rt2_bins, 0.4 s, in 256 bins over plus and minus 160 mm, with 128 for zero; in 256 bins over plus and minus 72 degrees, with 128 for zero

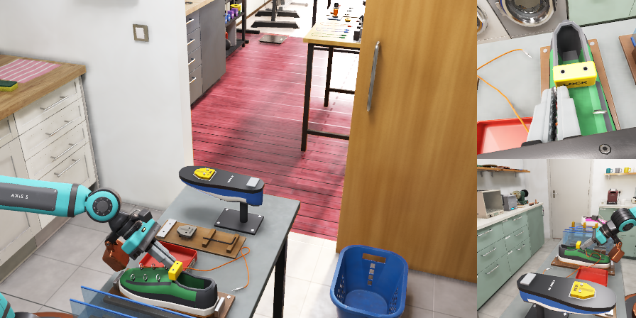R 477 219 970, 73 18 -66, 26 -97 3, 5. Camera 1139 -560 1851, -44 75 -50, 86 50 0

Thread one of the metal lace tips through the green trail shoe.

0 133 128 143 126 135 126 255
